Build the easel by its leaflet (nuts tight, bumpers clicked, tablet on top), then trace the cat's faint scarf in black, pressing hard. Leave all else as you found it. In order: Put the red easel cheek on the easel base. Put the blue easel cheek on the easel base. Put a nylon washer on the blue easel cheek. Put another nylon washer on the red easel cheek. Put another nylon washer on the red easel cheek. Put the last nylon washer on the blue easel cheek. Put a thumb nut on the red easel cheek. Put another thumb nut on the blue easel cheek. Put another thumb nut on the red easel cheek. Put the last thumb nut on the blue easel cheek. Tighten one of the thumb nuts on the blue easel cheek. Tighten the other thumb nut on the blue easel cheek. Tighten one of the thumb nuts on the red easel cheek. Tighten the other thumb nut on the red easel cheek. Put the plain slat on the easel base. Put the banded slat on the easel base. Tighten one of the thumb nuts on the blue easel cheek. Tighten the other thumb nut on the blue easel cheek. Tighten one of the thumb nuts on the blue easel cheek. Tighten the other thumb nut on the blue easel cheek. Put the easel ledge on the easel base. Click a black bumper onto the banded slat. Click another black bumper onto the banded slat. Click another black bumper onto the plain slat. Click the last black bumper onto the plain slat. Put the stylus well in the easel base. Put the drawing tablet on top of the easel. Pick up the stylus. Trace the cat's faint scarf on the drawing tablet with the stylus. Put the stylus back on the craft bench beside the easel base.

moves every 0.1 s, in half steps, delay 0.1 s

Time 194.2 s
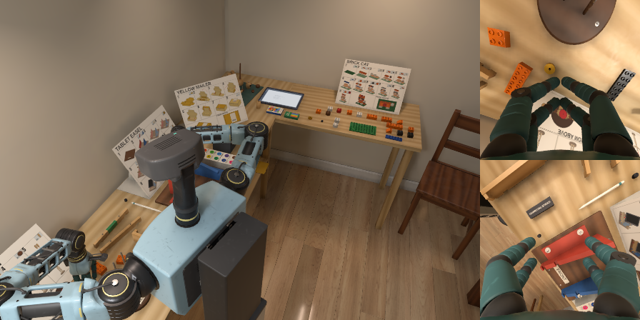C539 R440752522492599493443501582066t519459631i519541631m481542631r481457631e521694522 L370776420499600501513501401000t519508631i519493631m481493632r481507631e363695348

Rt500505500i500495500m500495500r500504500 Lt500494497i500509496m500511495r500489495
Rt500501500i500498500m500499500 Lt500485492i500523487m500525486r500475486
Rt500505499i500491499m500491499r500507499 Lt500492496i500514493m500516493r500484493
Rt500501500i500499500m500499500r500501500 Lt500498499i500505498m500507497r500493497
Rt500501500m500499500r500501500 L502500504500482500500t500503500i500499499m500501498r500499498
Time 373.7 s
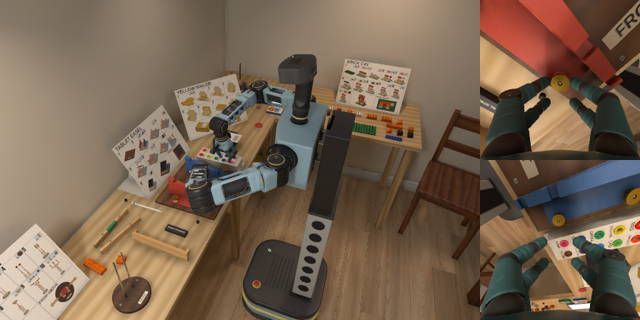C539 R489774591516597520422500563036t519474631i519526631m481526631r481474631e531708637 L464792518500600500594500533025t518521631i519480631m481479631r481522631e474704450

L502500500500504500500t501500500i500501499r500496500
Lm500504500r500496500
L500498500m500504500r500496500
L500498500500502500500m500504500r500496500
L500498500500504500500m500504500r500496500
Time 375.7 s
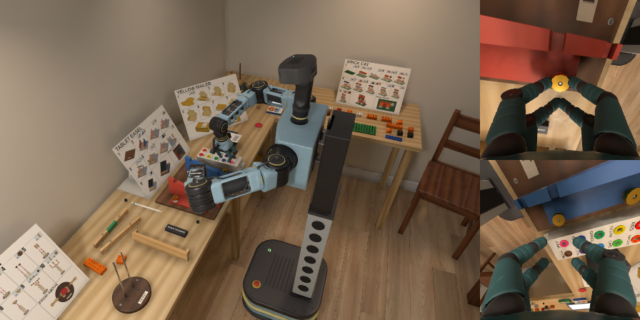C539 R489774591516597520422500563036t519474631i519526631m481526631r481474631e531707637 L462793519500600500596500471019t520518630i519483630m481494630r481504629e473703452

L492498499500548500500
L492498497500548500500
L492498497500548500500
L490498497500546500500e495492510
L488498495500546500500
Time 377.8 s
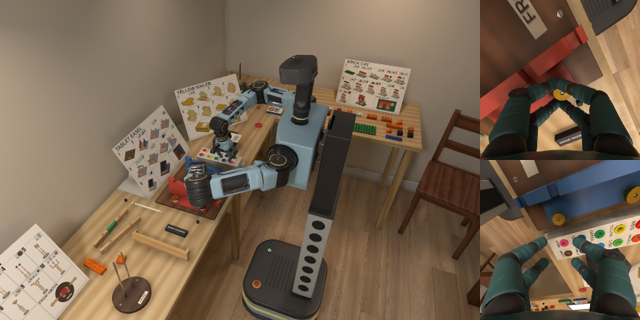C539 R490774591516597519422500563036t519474631i519526631m481526631r481474631e531708637 L462793523501600501557500418000t520501623i519494627m481495630r481504630e472702455

L478498478498492502500t499526508i500480504m500479501r500522501
L482500476498492502500t499528508i500480504m500477502r500523502
L486504475498492500500t497530507m500481502
Lt496529506r500509501
L490512479498494502500t496527505i500497500m500497500r500503500
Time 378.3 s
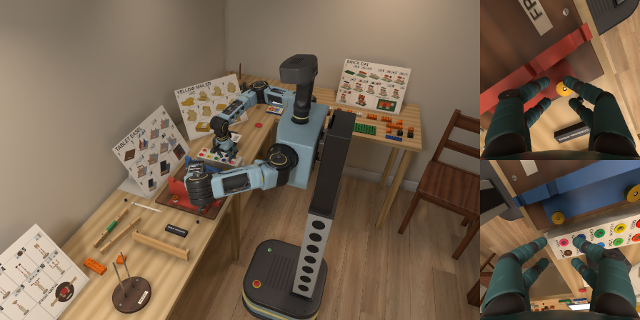C539 R490774592516597519422500563036t519474631i519526631m481526631r481474631e530708636 L460791521501600500561500421032t521523630i519474632m481474631r481526631e472702453

L500502496500494502500t498503501
L506492505498494502500t500492499i500501499m500501500
L508486503498494502500t500490499
L504478500500492500500t501493499i500501500r500499500
L502470498500490500500m500501500
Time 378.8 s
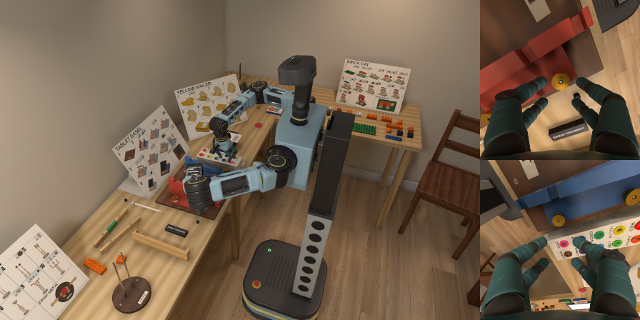C539 R489774591516597520422500563036t519474631i519526631m481526631r481474631e531708637 L459792520500600500564500423039t518529631i519473631m481473631r481527631e472701453

L502458496500486500500t500498500
L502452496500486500500
L504462498
L504480500
hold
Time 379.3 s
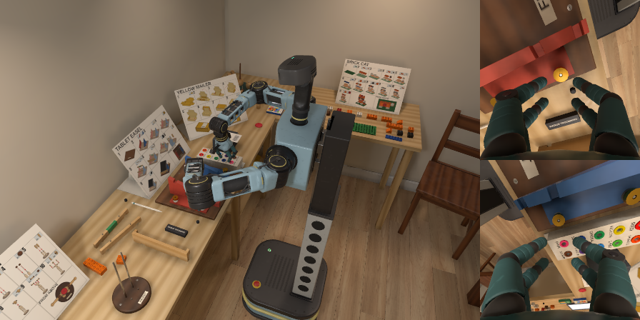C539 R489774591516597520422500563036t519474631i519526631m481526631r481474631e531708637 L459784520500600500570500429036t518526631i519474631m481474631r481526631e474699450

hold
hold
L498498502500498500500t500501500i500499500m500499500r500501500
L479488508500492500500t500502500i500498500m500498500r500502500
L454478518500482500500e489486529
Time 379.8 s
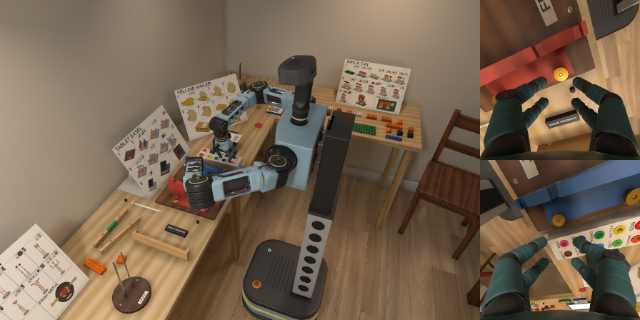C539 R489774591516597520422500563036t519474631i519526631m481526631r481474631e531708637 L459783520500600500571500429037t518526631i519473631m481473631r481527631e473699451

L419474530500468500500i500499500e484488545
L391480542500454502500
L379488546500448502500
L383498545500448502500
L406516535500460502500
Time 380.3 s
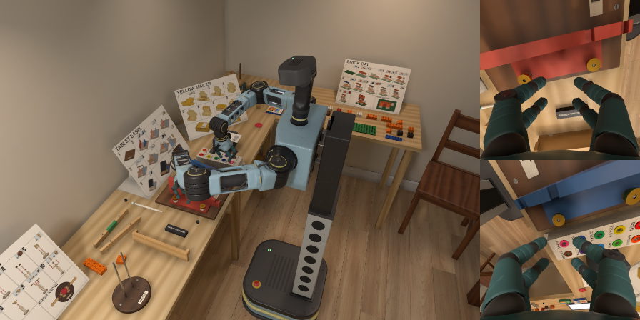C539 R489774591516597520422500563036t519474631i519526631m481526631r481474631e531709637 L439780527501600500587499451039t518528631i519472631m481472631r481528631e469699464

L435532524500476502500
L467530513
L487518505502496504500
hold
hold
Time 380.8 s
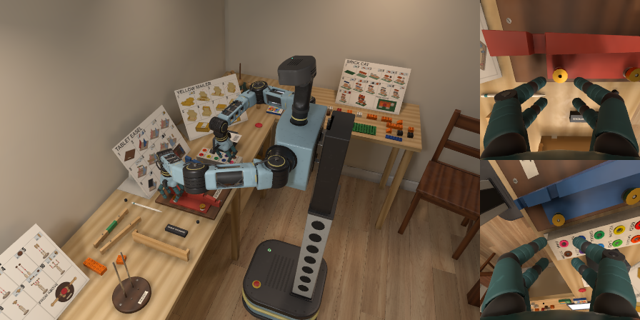C539 R489774591516597520422500563036t519474631i519526631m481526631r481474631e531709637 L428784531501600500594499465040t518528631i519472631m481472631r481528631e468703471

L502500498
hold
hold
Lm500483500r500517500
Lm500482500r500518500
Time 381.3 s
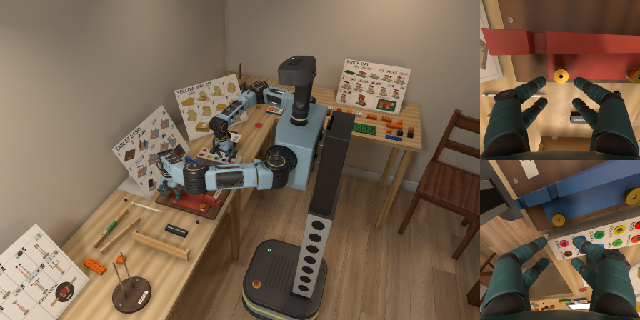C539 R489774591516597520422500563036t519474631i519526631m481526631r481474631e531709637 L428785531500600500594500465040t518528631i519472631m481471631r481529631e468703471

Lm500482500r500518500
Lm500482498r500518498
Lm500482497r500518497
Lm500482496r500518496
Lm500483495r500516495
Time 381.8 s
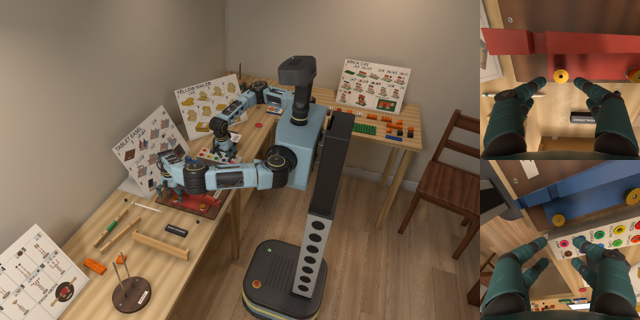C539 R489774591516597520422500563036t519474631i519526631m481526631r481474631e531709637 L428785531500600500594500465040t518528631i519472631m481443630r481557630e468703471

Lm500486496r500513496
Lm500489496r500510497
Lm500491497r500507498
Lm500492497r500507498
Lm500493498r500507498
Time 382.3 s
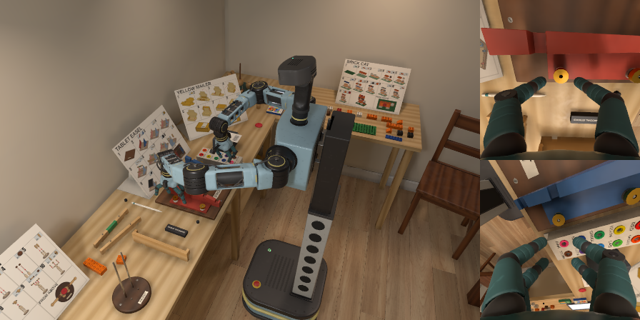C539 R489774591516597520422500563036t519474631i519526631m481526631r481474631e531709637 L428785531500600500594500465040t518528631i519472631m481425625r481573625e468703471

Lm500493497r500507497
Lm500493496r500507497
Re498492498 L500506500m500493495r500507496e499500514
L496522502m500493496r500506497
L494534503m500495497r500506496
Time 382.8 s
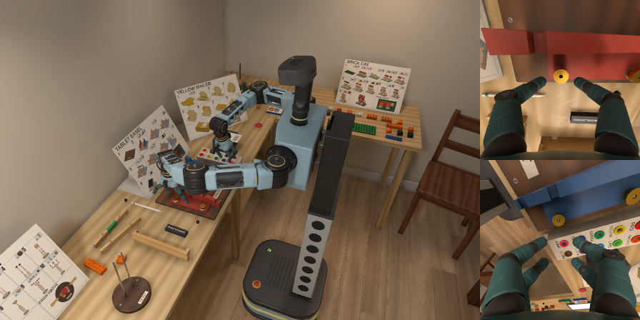C539 R489774591516597520422500563036t519474631i519526631m481526631r481474631e531708637 L428785531500600500594500465040t518528631i519472631m481414619r481584621e468703472

L496542502500500500500m500495497r500506496
L500532500m500497497r500506496
L502520498r500504497
hold
hold
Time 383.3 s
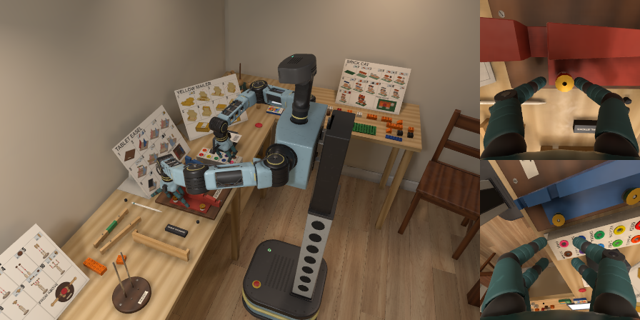C539 R489774591516597520422500563036t519474631i519526631m481526631r481474631e531708637 L427792531500600500594500465040t518528631i519472631m481408615r481592616e468706474

hold
L496498504
L488498503
L482498496
L477498486
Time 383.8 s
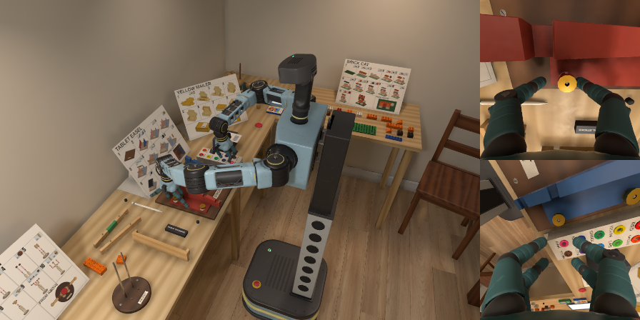C539 R489774591516597520422500563036t519474631i519526631m481526631r481474631e531708637 L426792532500600500594500465042t518530631i519472631m481408615r481592615e468707475

L470500483
L463500490
L463500504
L468498519
L481498532
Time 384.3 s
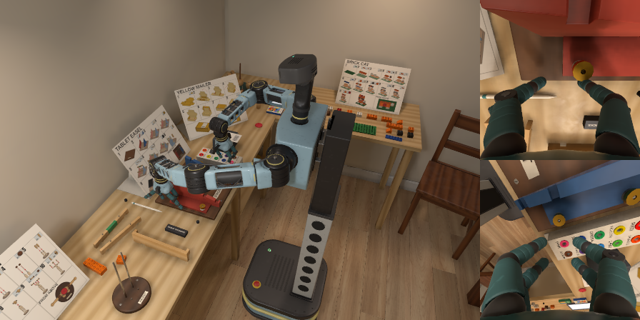C539 R489774591516597520422500563036t519474631i519526631m481526631r481474631e531708636 L418792530501600500593499464043t518532632i519472631m481408615r481592615e469709479

L494496542
L510498539
L523498534
L534500521
L539500510e497488488
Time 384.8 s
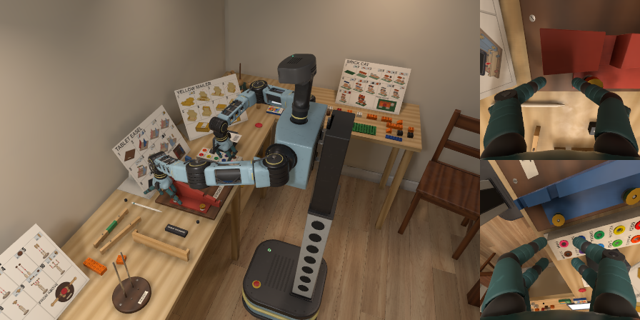C539 R489774591516597520422500563036t519474631i519526631m481526631r481474631e531707637 L419792537500600500594500465036t518524630i519472631m481408615r481592615e469710485

L541500494
L536500479
L527500466
L514500459
L494500455
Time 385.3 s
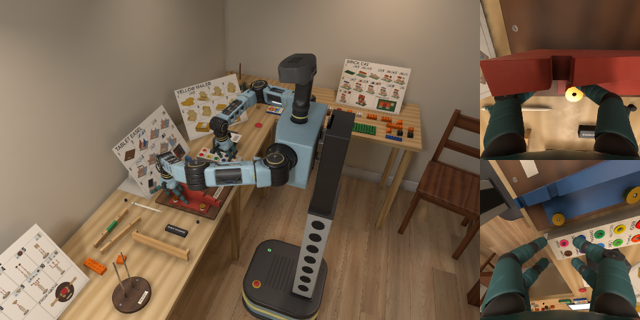C539 R490774591516597519422500563036t519474631i519526631m481526631r481474631e531707637 L426792536500600500594500465039t519527631i519472631m481408615r481592615e468707479

L480500460
L468500473
L463500488
L463498504
L468498519
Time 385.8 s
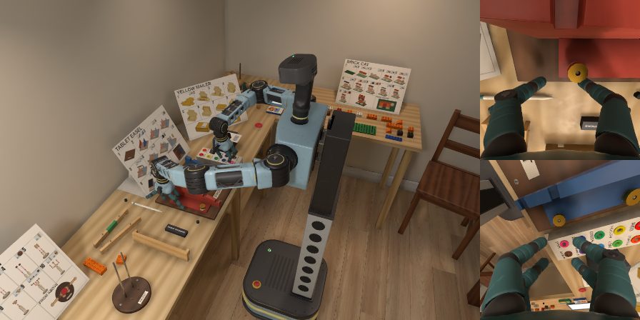C539 R489774591516597520422500563036t519474631i519526631m481526631r481474631e531707636 L420792529501600500593500464045t518533632i519472631m481408615r481592615e469709477

L481498532
L494498540
L510498539
L523498534
L534500521
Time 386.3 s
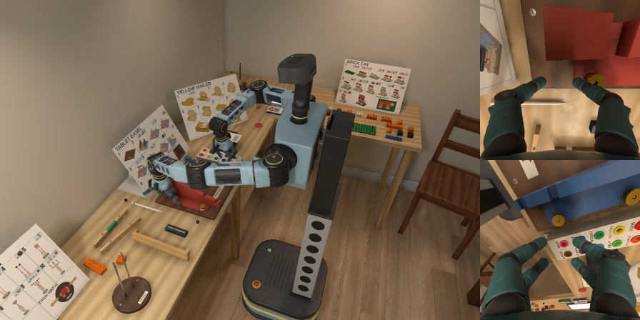C539 R489774591516597520422500563036t519474631i519526631m481526631r481474631e531707637 L418792536500600500594500465037t518525631i519472631m481408615r481592615e469710485

L541500510
L541500494e494484475
L536500479e495482467
L525500466e498488462
L514500459e500494462
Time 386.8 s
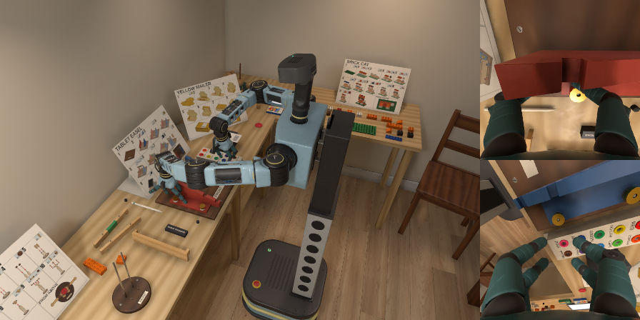C539 R489774591516597520422500563036t519474631i519526631m481526631r481474631e531707637 L425792537500600500594500465037t519525631i519472631m481408615r481592615e468707480

L496500455
L480500458
L469502471
L463502486
L463500504
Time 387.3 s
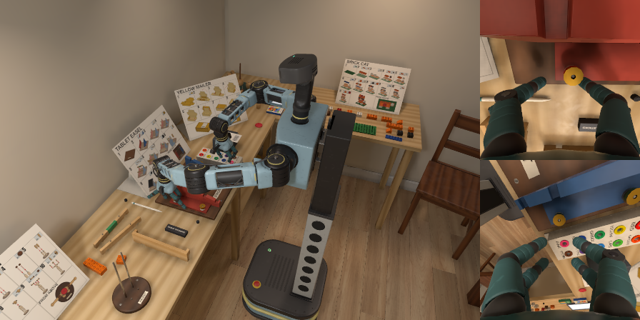C539 R489774591516597520422500563036t519474631i519526631m481526631r481474631e531707636 L422793529501600500594500465045t518534632i519472631m481408615r481592615e468708476

L468498519
L481496532
L494498538
L510498539
L523498534
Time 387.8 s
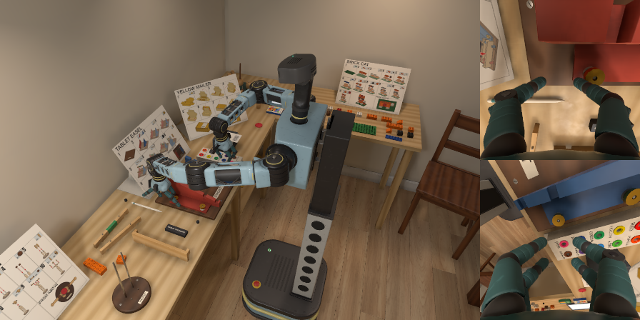C539 R489774591516597520422500563036t519474631i519526631m481526631r481474631e531707637 L417793534501600500593499464038t518526631i519472631m481408615r481592615e469710483

L534498523
L539500510
L541500494
L536500479e495486465
L525500466e498488462
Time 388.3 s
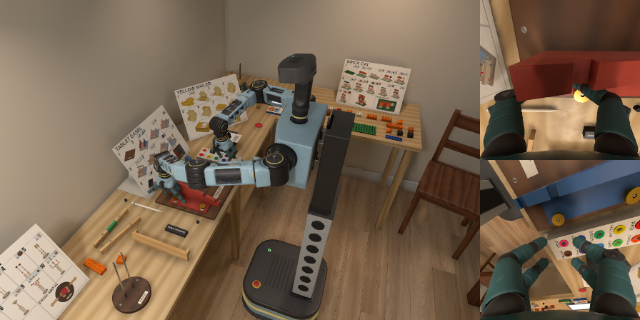C539 R489774591516597520422500563036t519474631i519526631m481526631r481474631e531707637 L423792538500600500594500465035t519524630i519472631m481408615r481592615e469709483

L514500459e497488470
L496500455e498496478
L480500458
L469502471
L463500486
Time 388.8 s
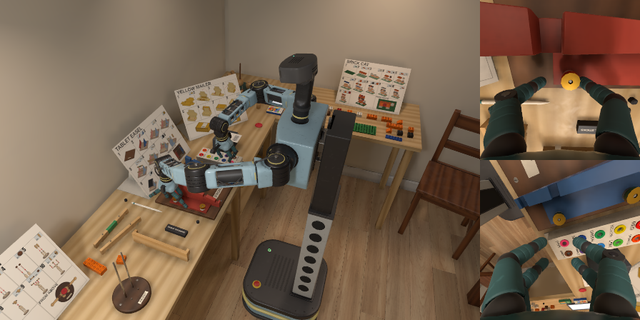C539 R490773591516597520422500563036t519474631i519526631m481526631r481474631e531707637 L424793531500600500594500465045t519534632i519472631m481408615r481592615e468707476

L463500504
L470498519
L481498532
L494498538
L510498539
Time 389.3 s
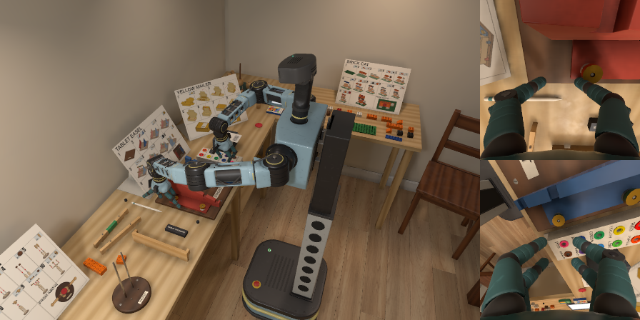C539 R489774591516597520422500563036t519474631i519526631m481526631r481474631e531707636 L417793532501600500593499464039t518528631i519472631m481408615r481592615e469709482

L523498534
L534498523
L539500512
L532500503
hold
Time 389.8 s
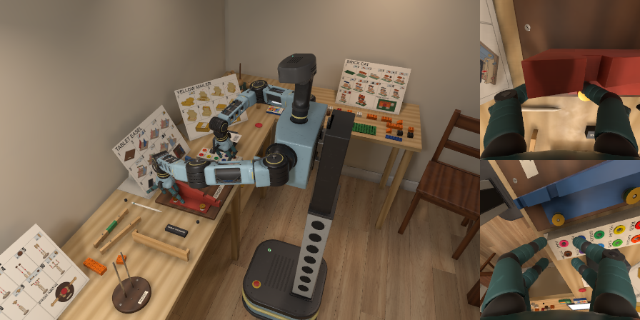C539 R489774591516597520422500563036t519474631i519526631m481526631r481474631e531707637 L422793538500600500594500465036t519524630i519472631m481408615r481592615e469709484

hold
hold
hold
hold
L505500494
L507500491
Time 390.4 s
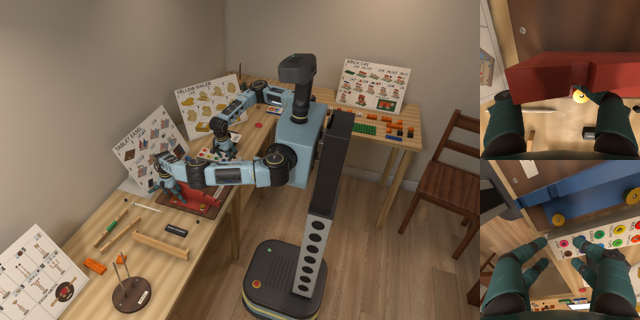C539 R489774591516597520422500563036t519474631i519526631m481526631r481474631e531707637 L423793538500600500594500465037t519525631i519472631m481408615r481592615e469709483

L509500487
L512500483
L512500481
L510500481
L508500481
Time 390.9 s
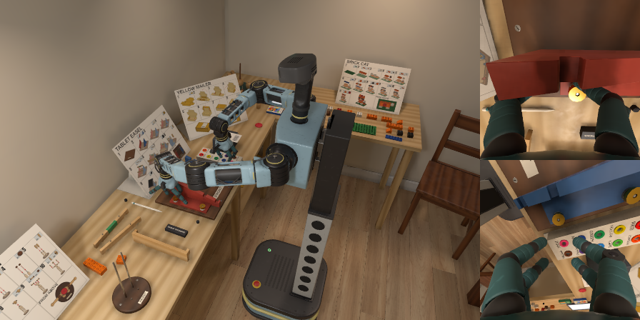C539 R489774591516597520422500563036t519474631i519526631m481526631r481474631e531707637 L424793537500600500594500465038t519527631i519472631m481408615r481592615e469708481

L508500481
L506500478
L502500478
L498500478
L498500480
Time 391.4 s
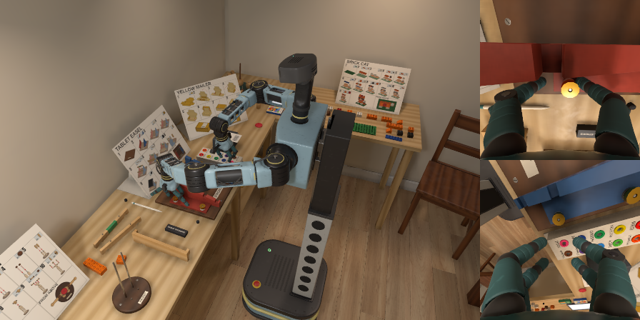C539 R490774591516597520422500563036t519474631i519526631m481526631r481474631e531707637 L426793533500600500594500465043t519531632i519472631m481408615r481592615e468708476

L496500482
L494498483
L491498485
L491498487e497496506
L489498489
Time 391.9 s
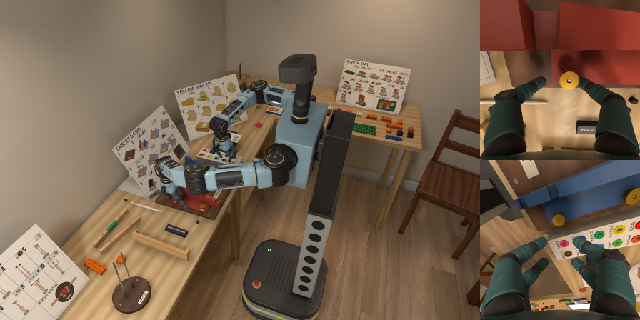C539 R489774591516597520422500563036t519474631i519526631m481526631r481474631e531707637 L425793530500600500594500465043t519531632i519472631m481408615r481592615e468708475

L489498491
L489498493
L488498497
L488498499
L488498501
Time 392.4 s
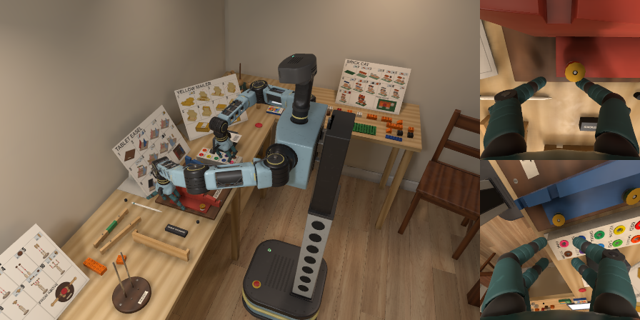C539 R489774591516597520422500563036t519474631i519526631m481526631r481474631e531707637 L422793529500600500594500465042t518530631i519472631m481408615r481592615e468707475

L488498503
L489498505
L491498509
L491498509
L493498511
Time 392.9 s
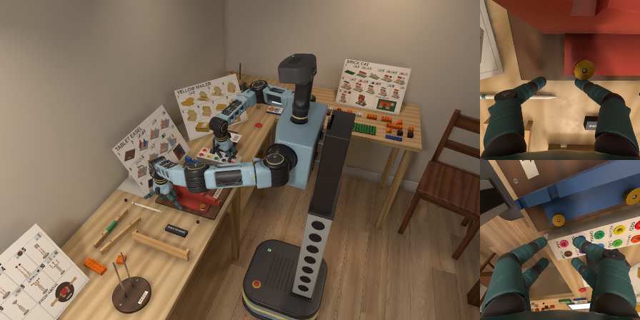C539 R489774591516597520422500563036t519474631i519526631m481526631r481474631e531707637 L419793529500600500594500465041t518529631i519472631m481408615r481592615e469709479

L495500514
L497500514
L500500516
L502498516
L504498518
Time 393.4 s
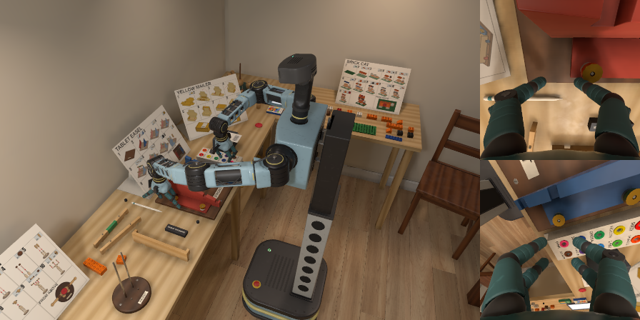C539 R489774591516597520422500563036t519474631i519526631m481526631r481474631e531707637 L417793531500600500593500464039t518528631i519472631m481408615r481592615e469710482

L508498517
L510500517
L515500515
L517500516
L519500514
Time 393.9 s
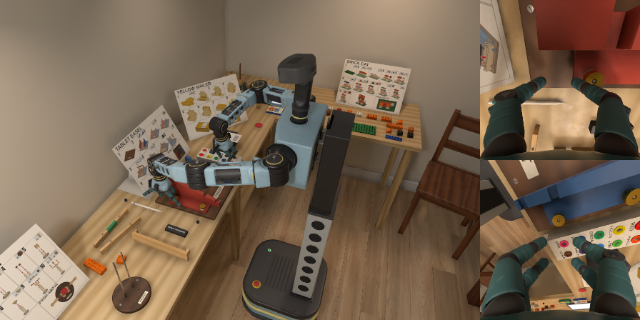C539 R489774591516597520422500563036t519474631i519526631m481526631r481474631e531707637 L417793534500600500594500465035t518523630i519472631m481408615r481592615e469710484

L521500512
L521502508
L522502502
L520502498
L522502496
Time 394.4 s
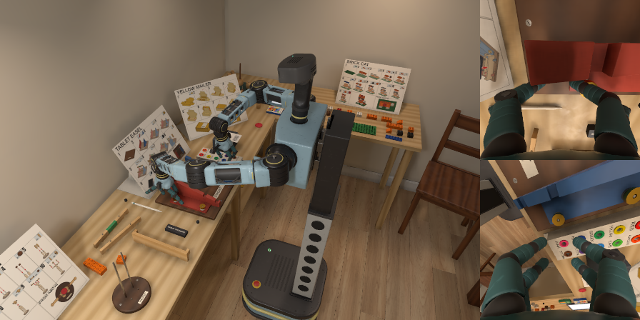C539 R489774591516597520422500563036t519474631i519526631m481526631r481474631e531707637 L420793537500600500594500465032t518520630i519472631m481408615r481592615e469709484

L522502496
L525502492
L523502488
L520502484
L516502479
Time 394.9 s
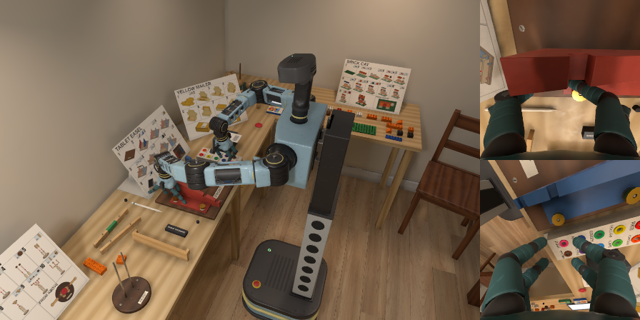C539 R489774591516597520422500563036t519474631i519526631m481526631r481474631e531707637 L423793538500600501594500465029t519518629i519472631m481408615r481592615e469708481

L514504475
L515504473
L513502469
L511502467
L505502464
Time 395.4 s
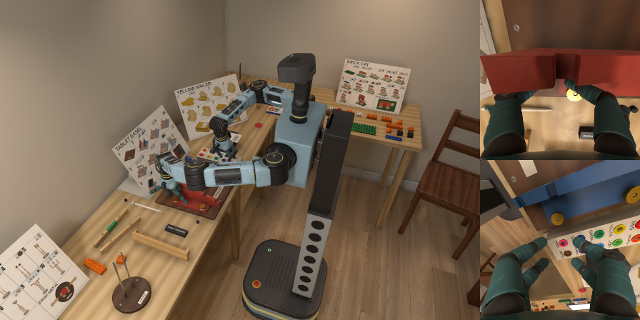C539 R489774592516597519422500563036t519474631i519526631m481526631r481474631e531707637 L425792536500600501594501466026t520514628i519472631m481408615r481592615e468708478

L503498494500500500500
hold
hold
hold
hold
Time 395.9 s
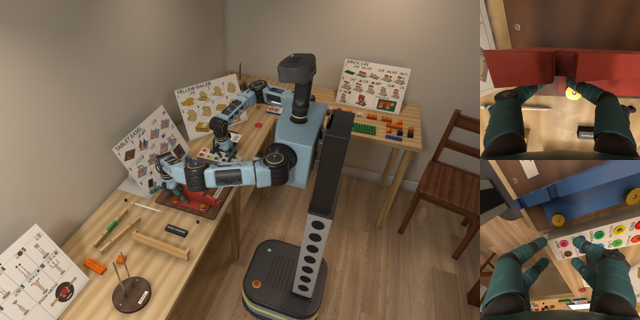C539 R489774591516597520422500563036t519474631i519526631m481526631r481474631e531707636 L425792536500600502594501467028t520517629i519472631m481408615r481592615e468708478

hold
L505496492t499508502i500503499m500515510r500485510
L506490497i500503500m500538516r500462516
L511482489500502500500m500536514
L514478477500500500500
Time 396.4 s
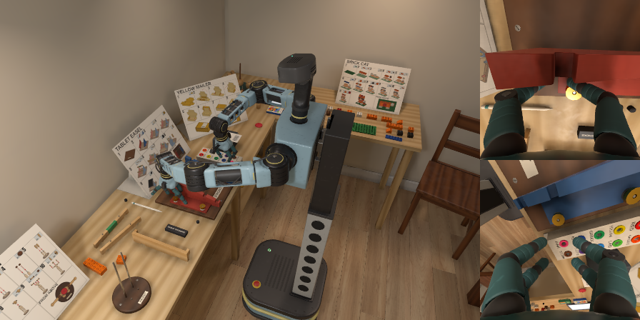C539 R489774591516597520422500563036t519474631i519526631m481526631r481474631e531707637 L425792537500600501594501467028t519518629i519474631m481421624r481579624e468708478

L522482460498486500500m500516501r500484501
L527490452496468500500m500513501r500487501
L526498462496450498500m500512500r500487500
L520504478498438498500m500512500r500488500e502494482
L517514494500436498500m500511500r500488500
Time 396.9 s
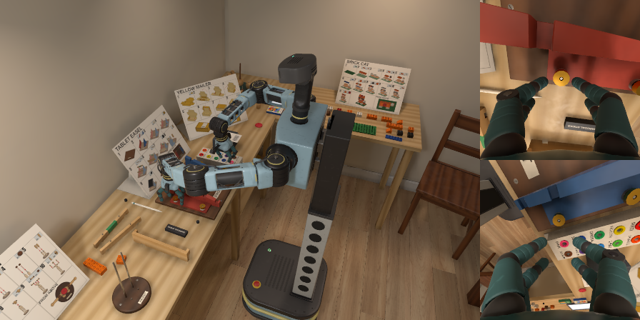C539 R489774591516597520422500563036t519474631i519526631m481526631r481474631e531707637 L429789529500600500599500485033t519525631i519475631m481455631r481545631e469705470

L512520499500438500500m500512500r500488500
L510522501500456500500m500512500r500488500
L506516499500474500500m500512500r500488500
L504508498t500497499i500506498m500504499r500496499
Lt500489497i500517495m500513497r500487497
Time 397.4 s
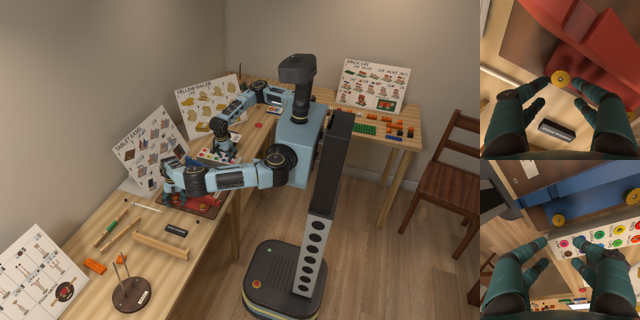C539 R489774591516597520422500563036t519474631i519526631m481526631r481474631e531707637 L431793529500600500598500520033t519525631i519475631m481471631r481528631e469706470

Lt500498500i500504499m500504499r500496499
Lt500504501i500495501m500502500r500499500
Lt500506502i500492502r500502502
Lt500504501r500502501
Li500497501m500499501
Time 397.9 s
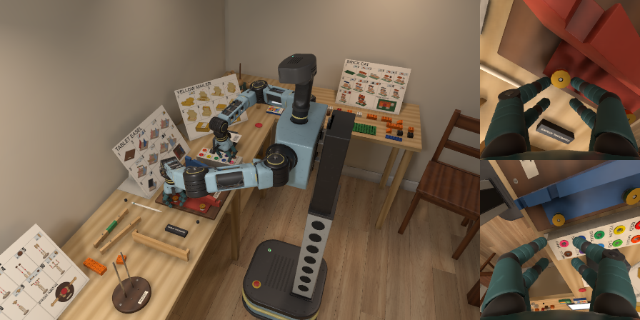C539 R489774591516597520422500563036t519474631i519526631m481526631r481474631e531707637 L431793529500600500598500520032t519525631i519476631m481476630r481524631e469706470

Lt500495500i500505500m500503501r500495500
L501498506
L501496510t500494500i500506500m500505500
Lt500494500i500505500m500505500r500495500
Lt500499500i500505500m500505500r500495500
